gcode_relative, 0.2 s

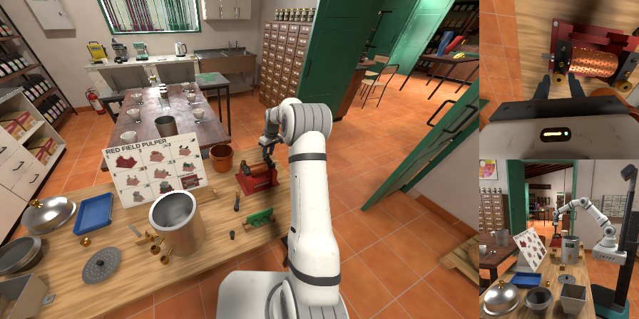R 696 15 150, 0 0 -100, -59 80 0, 36. Base. Camera 8 152 719, 75 2 -66, 2 -100 0

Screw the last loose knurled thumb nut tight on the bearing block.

G91 G1 X-0.5 Y-0.5 Z0.6 A0.1 B0.1 C23.8 S36.2
